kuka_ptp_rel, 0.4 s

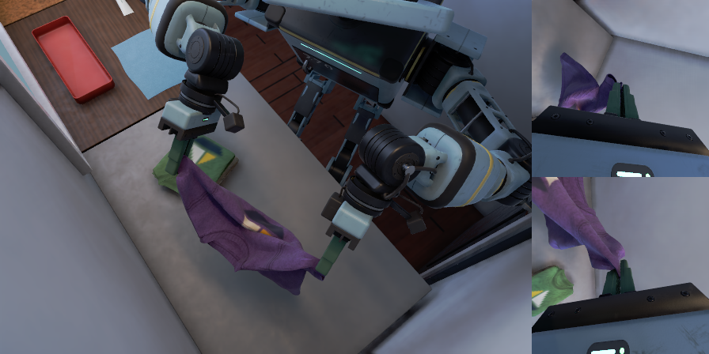R joints 153 19 -92 79 -101 81 -28, 654 -79 1184, 70 0 -71, 71 -1 70, 4. L joints 143 39 -78 87 72 -87 -43, 660 233 1179, 70 0 -71, 71 -1 70, 4. Torso joints 347. Base. Camera 847 218 1827, -37 -21 -90, -54 84 2

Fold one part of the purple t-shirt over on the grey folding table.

R: PTP_REL {A1 0.00, A2 0.19, A3 0.00, A4 0.23, A5 -0.02, A6 0.00, A7 0.04}
R: GRIP(5.4)
L: PTP_REL {A1 -0.11, A2 0.23, A3 0.01, A4 0.24, A5 -0.03, A6 0.06, A7 0.02}
L: GRIP(0.0)
